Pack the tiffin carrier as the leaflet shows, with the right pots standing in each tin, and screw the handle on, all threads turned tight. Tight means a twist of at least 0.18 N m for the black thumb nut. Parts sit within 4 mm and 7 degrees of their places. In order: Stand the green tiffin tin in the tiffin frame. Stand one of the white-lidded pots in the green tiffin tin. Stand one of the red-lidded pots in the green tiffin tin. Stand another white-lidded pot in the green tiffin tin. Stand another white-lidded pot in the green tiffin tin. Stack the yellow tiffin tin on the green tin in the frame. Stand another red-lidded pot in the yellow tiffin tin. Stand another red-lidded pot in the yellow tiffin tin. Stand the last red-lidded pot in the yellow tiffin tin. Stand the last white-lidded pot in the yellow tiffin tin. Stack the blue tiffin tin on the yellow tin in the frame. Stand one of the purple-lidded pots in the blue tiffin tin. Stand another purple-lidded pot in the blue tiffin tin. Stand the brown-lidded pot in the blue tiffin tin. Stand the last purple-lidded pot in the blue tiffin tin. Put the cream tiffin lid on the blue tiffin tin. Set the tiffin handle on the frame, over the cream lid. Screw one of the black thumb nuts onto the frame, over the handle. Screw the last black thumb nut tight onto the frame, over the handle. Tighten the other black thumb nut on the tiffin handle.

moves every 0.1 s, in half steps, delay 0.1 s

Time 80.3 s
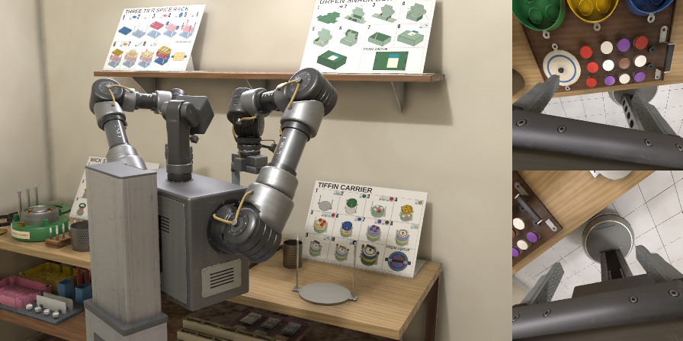C510 R494592655500600500565500424110e533513603 L431599751500600500565500424110e378523717

hold
R500496500 L500496500
R500488500e500488500 L500488500e500488500
R500476500e500476500 L500476500e500476500
R500464498e500464500 L500464498e500464500
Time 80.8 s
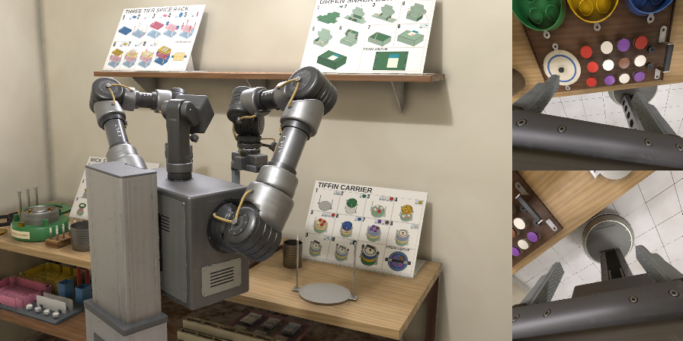C510 R494591656500600500565500424110e533512603 L431598751500600500565500424110e378523717

R500454498e500458498 L500454498e501458498
R500448500e497452495 L500446498e501452496
R500450500e497452497 L502448500e501452498
R502454500e500454500 L502454500e502454500
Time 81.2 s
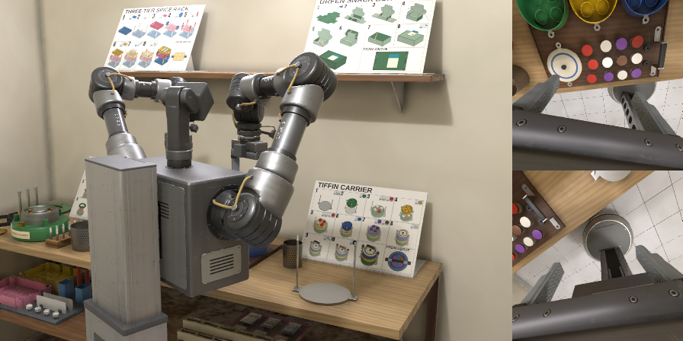C510 R494581656500600500565500424110e532504602 L431588751500600500565500424110e378514716

R500456500e502456501 L500456500e500456500
R500456500e500456500 L500456500e500456500
R500456498e500456500 L500454500e500456500
R500454498e500454500 L500454500e500454500
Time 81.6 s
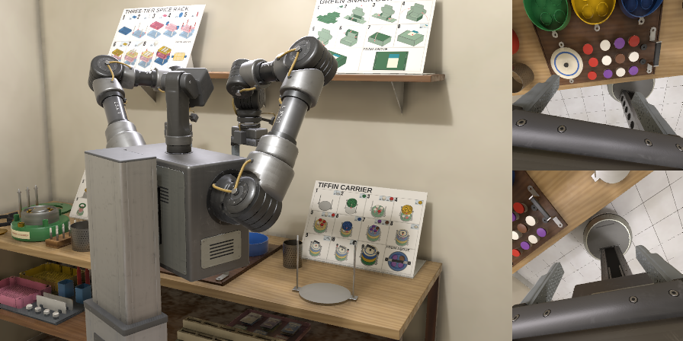C510 R494572656500600500565500424110e532495602 L431579751500600500565500424110e379505716

R500454500e500454500 L500454500e500454500
R500456500e500456500 L500456500e500456500
R502456500e500456500 L500456500e500456500
R500456500e502456500 L500456500e500456500
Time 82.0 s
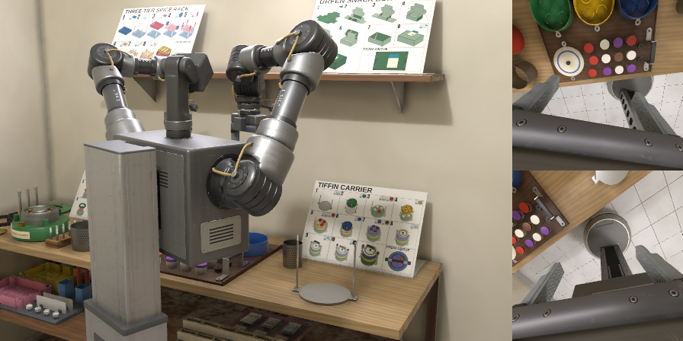C510 R494564655500600500565500424110e532485602 L431570751500600500565500424110e379495716

R500456500e500456500 L500456498e500456500
R500458498e500458502 L500458498e500458500
R500458498e500458500 L500456500e500458500
R500460500e502460501 L500460500e500460502
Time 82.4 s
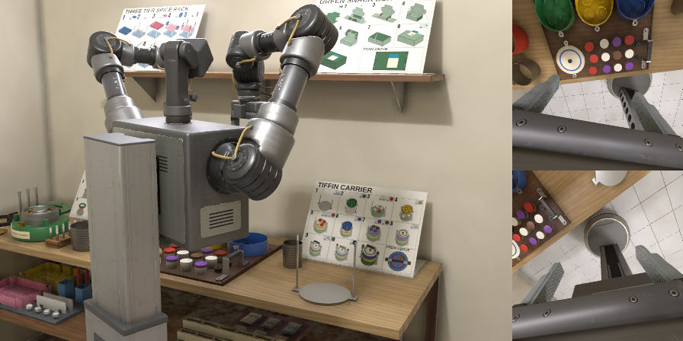C510 R494554655500600500565500424110e532476602 L431560751500600500565500424110e379486716

R502462500e502458501 L502462500e499460502
R502470500e506462507 L502470500e498464507
R500480500e503474505 L500480500e497476505
hold
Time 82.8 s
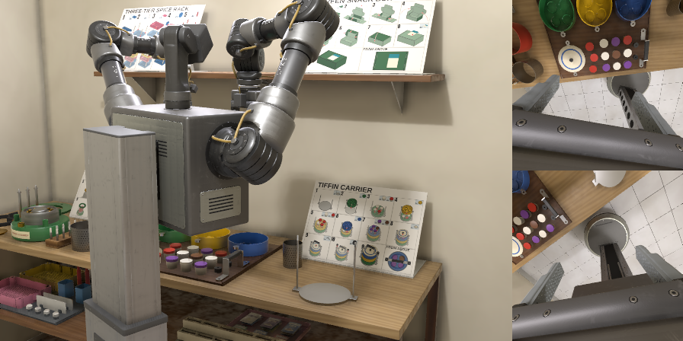C510 R495546655500600500565500424110e533468603 L431553751500600500565500424110e378478717

hold
hold
hold
hold
B498500493
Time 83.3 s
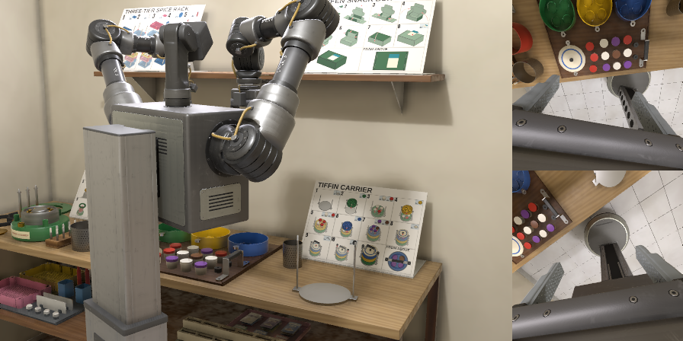C510 R494546656500600500565500424110e533467603 L431553751500600500565500424110e378477717

B495500478
R501500498 L501498498 B491500459
L505498495 B488501447
B487501443
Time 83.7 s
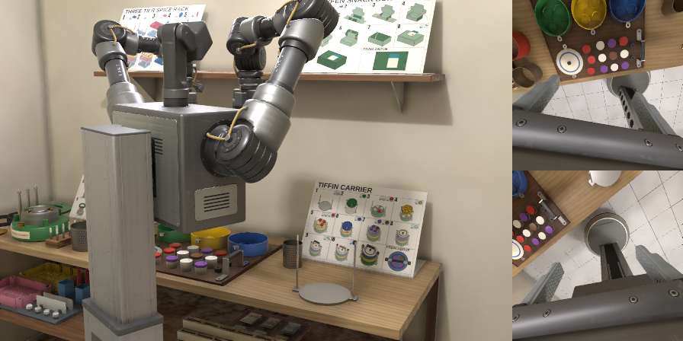C510 R496546652500600500560500420110e532467596 L439553751500600500560500420110e384477719

B488501449
B491500466
B496500485
R496500507 L494502508
